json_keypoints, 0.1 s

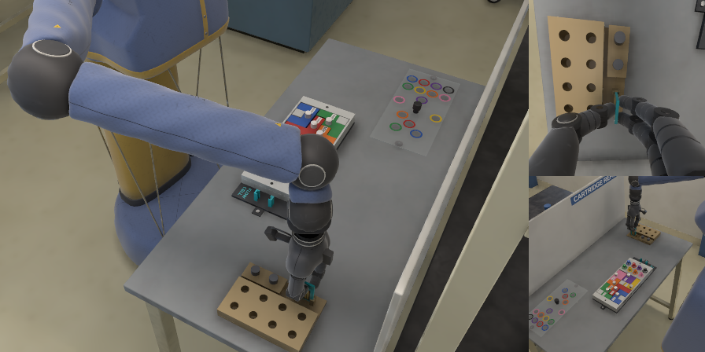R 875 -376 924, -1 8 -100, -20 98 8, 0, tips 0 -12 176, 15 11 178, -15 10 178. Base. Camera 1201 -902 1916, -43 52 -74, 76 65 1
{"arm": {"points": [877.0, -385.6, 1043.2, 877.4, -385.9, 922.8, 873.4, -366.4, 924.4], "thumb": [0.0, -12.1, 176.0], "index": [15.2, 10.6, 177.8], "middle": [-15.2, 9.8, 178.0]}, "base": [0.0, 0.0, 0.000]}

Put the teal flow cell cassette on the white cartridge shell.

{"arm": {"points": [876.1, -384.9, 1069.6, 876.7, -385.3, 949.2, 872.6, -365.8, 950.8], "thumb": [0.0, 0.6, 170.2], "index": [15.2, 0.6, 173.8], "middle": [-15.2, -0.8, 173.3]}}
